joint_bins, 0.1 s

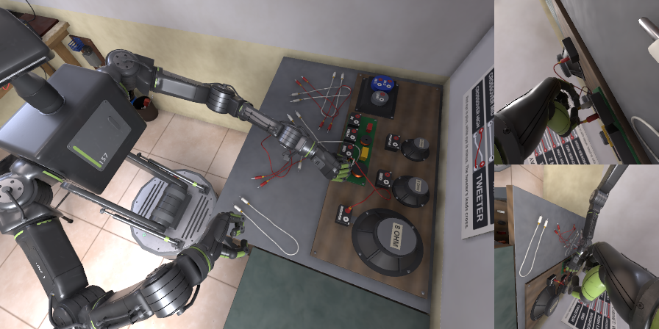R joints 68 34 -40 86 97 -78 -101, 576 -108 224, 68 35 -64, -54 83 -12, 10, tips 17 29 106, 18 65 107, 6 44 74, -10 40 66, -21 39 60. L joints 57 21 -46 54 19 -21 -50, 789 233 70, 83 47 -31, -48 88 3, 0, tips 12 -40 106, 22 -50 108, 6 -43 67, -10 -41 60, -21 -41 54. Torso joints 303. Base. Camera 669 -201 807, -24 40 -88, 93 36 -9

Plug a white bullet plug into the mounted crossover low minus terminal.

128 128 128 128 128 128 128 28 128 128 128 128 128 128 128 128 128 128 128 128 128 128 128 128 127 128 126 128 129 128 0 128 127 127 128 128 128 128 128 128 127 128 127 128 128 128 128 128 128 128
